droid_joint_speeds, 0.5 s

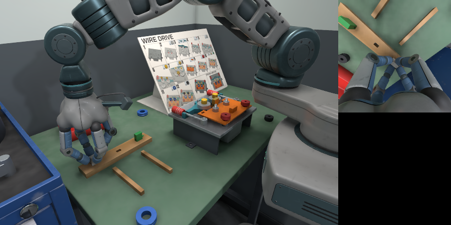R joints 25 -75 48 71 0 61 -32, 527 299 43, 0 0 -100, 15 99 0, 21, tips 0 -21 157, 16 0 157, 0 19 158, -13 0 158. Torso joints 573. Base. Camera 133 524 364, 52 -72 -45, -82 -58 -1

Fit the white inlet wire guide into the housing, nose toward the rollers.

[0.05, -0.04, -0.13, 0.06, 0.00, 0.07, 0.00, 0.98, 0.000, 0.014, -0.006, -0.018, 0.000, -0.010, 0.000, -0.021, -0.009, 0.019, 0.000, -0.012, 0.000, 0.000, 0.000, 0.000]
